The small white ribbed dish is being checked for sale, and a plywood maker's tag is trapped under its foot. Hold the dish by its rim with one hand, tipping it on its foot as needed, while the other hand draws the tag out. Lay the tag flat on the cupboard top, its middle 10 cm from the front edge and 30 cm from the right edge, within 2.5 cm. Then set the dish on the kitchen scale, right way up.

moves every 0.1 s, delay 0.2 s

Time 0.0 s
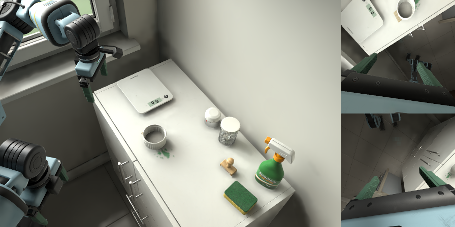C553 R424693326500600499521501598110e395640255 L441683418500600500478500402110e378643460

hold
R500502500e502506499 L500502500
R500508500e507519498 L500508500e500504499
R501515500e510530498 L501515500e500509499
R501521500500500501500e510535498 L501520500500500501500e500515499
R500526500e510538498 L500525500e501520500
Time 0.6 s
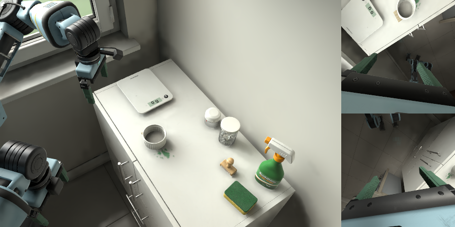C553 R424696326500600499521501598110e397648255 L442686418500600500478500402110e378645460

R500525500e509535499 L500525500e500521501
R500521500e507530499 L500521500e500520501
R500519500e506528500 L500519500e500520501
R500521500e506529500 L500521500e501521501
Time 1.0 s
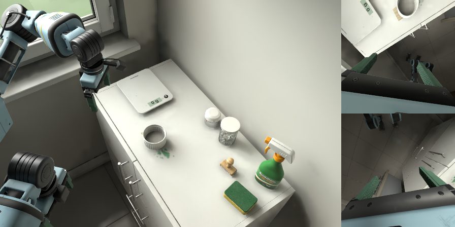C553 R424706326499600500521501598110e400660254 L442696418499600500478500402110e379651460

R500522500e506528500 L500522500e501522501
R500521500e506527500 L500521500e501522501
R500520500e506527500 L500520500e501522501
R500520500e506528500 L500520500e501522501
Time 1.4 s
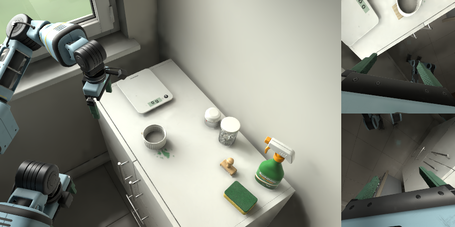C553 R424716326499600500521501598110e403675254 L442706418499600500478500402110e379663461

R500521500e507529500 L500521500e501523501
R500521500e507530501 L500520500e501524502
R499517500e507527501 L500517500e500522501
R499510500e505522502 L499510500500500499500e499517500
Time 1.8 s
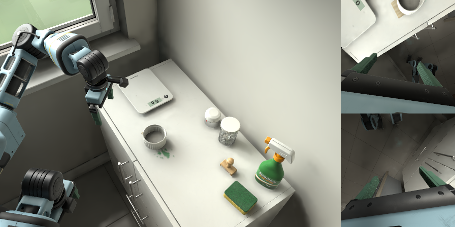C553 R424725326499600500522501598110e406688254 L442715418499600500478500402110e380673461

Re503512501
R499500500500500499500
R499500500
hold
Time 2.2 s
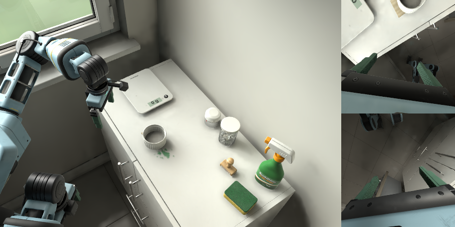C553 R424727326500600500522500598110e408694254 L441718418500600500478500402110e379678461

hold
L504503501499503499466
L509505501498506497500
L516508502496509494500
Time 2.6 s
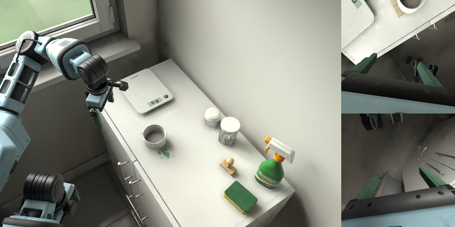C553 R424728326500600500521500598110e408694254 L442718418501600499477499403102e379678461

L521509502495512492500
L523510502494514492500
L524511503494515491500
L525512503494515491500
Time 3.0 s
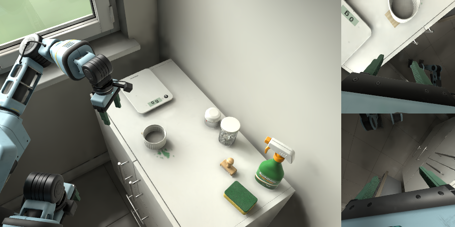C553 R424728326500600500521500598110e408694254 L450722418510599491460496408076e381684463

L525511502495515491500
L524510501495515491500
L523510502494515491500
L524511503494515491500
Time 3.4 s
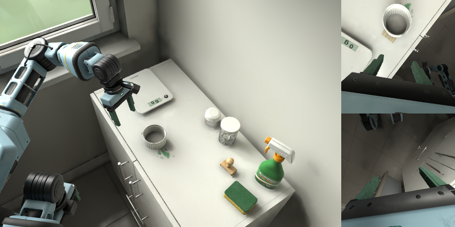C553 R424728326500600500521500598110e408694254 L460726419518596481442495419076e382688464

L524511502494515491500
L523510501494515491500
L521509501494514492500
L516507501496511494500
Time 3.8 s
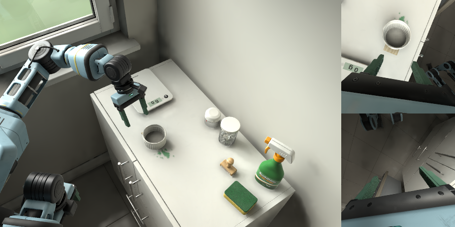C553 R424728326500600500521500598110e408694254 L471731420525590465423497437076e385692464

L511504501497507495500
R500500500 L506502501
hold
hold
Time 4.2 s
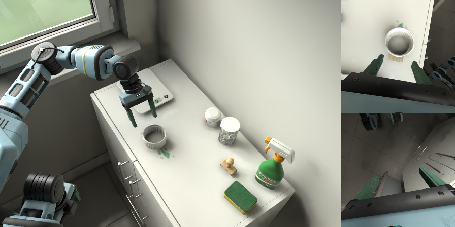C553 R424728326500600500521500598110e408694254 L476733420527587458416500446076e387692463

hold
L501506498
L503513496
L506523494
L507529493
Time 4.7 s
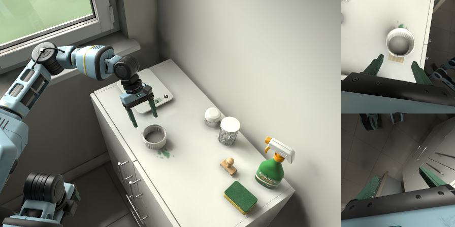C553 R424728326500600500521500598110e408694254 L477735420527587458416500446076e388692463

L505525495
L502517498
L501509499
hold
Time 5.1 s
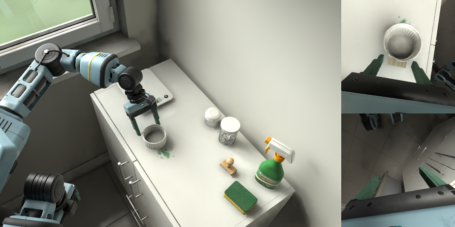C553 R424728326500600500521500598110e408694254 L479745418527587458416500446076e390693462

hold
hold
hold
hold
L500501500
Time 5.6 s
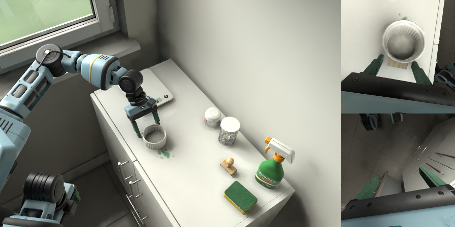C553 R424728326500600500521500598110e408694254 L479747418527587458416500446076e390693462

L500503500
L499505500
L500500500
hold
hold
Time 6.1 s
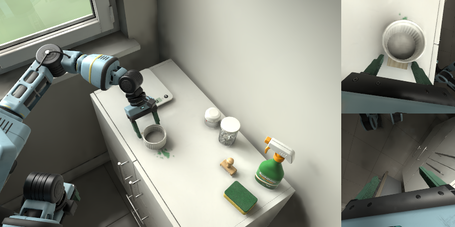C553 R424728326500600500521500598110e408694254 L479747418527587458416500446076e390694462

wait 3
L500500500500500500460
L499500500500500500460
L499501500500500500460
L500501500500500500490
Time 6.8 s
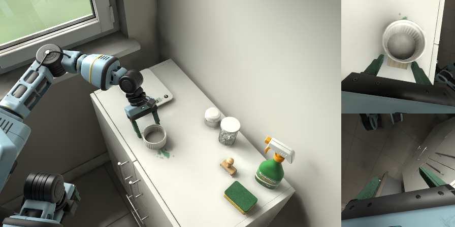C553 R424728326500600500521500598110e408694254 L479747418527587458416500446061e390694462

L500501500500501500490
L500501500500501500490
hold
hold
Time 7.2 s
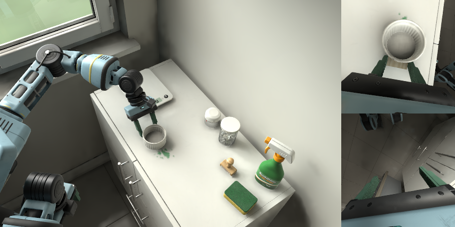C553 R424728326500600500521500598110e408694254 L479747418527587458416500446055e390694462

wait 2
R503501501502502501500 L501501497
R508501503504505502500e499497497 L503501494500502500500
R513502504507510503500e498496493 L506501489500503500500
R517502505510513503500e499502491 L507501487500504500500
R520502507511514504500e500508492 L508501485500505500500
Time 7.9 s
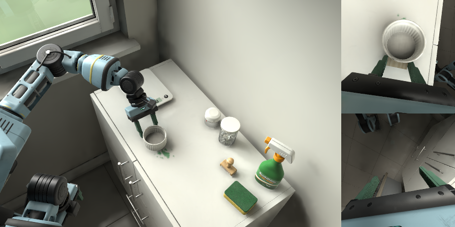C553 R426728327498600504527497596110e408693254 L480747416526587457415500448055e391693461

R520503507511514504500 L508501484500505500500
R520503507511514504500 L508501484500505500500
R520502507512514504500 L508501484500505500500
R521502507512514504500 L508501483500506500500
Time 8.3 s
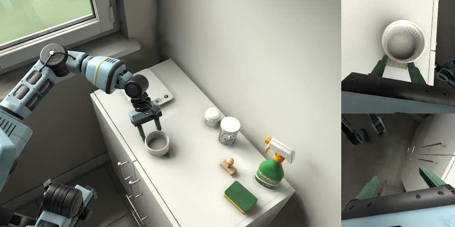C553 R435729330495597523549483585110e408697250 L483747409522587456411500455055e398688456

R521502507511514504500 L508501484500505500500
R521502507511515504500e502517498 L509501484499505500500
R521502507511515504500 L508500484499505500500
R522502506511514504500 L508501484500505500500
